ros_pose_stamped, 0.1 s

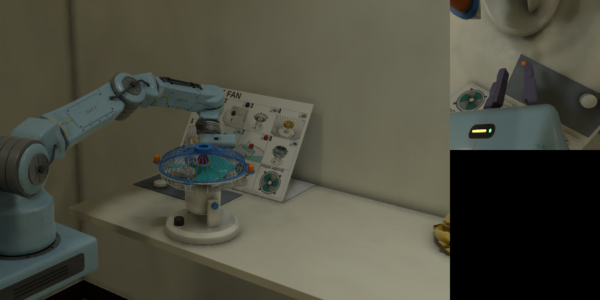R 679 -22 118, -49 -36 -80, -60 80 0, 29. Camera -748 -1129 735, 77 56 -30, 60 -80 2
pose: {position: {x: 0.6787, y: -0.0220, z: 0.1178}, orientation: {x: 0.298, y: -0.900, z: 0.098, w: 0.302}}
gripper: {position: 0.0289}

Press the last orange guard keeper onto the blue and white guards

pose: {position: {x: 0.6853, y: -0.0126, z: 0.0809}, orientation: {x: 0.320, y: -0.896, z: 0.102, w: 0.291}}
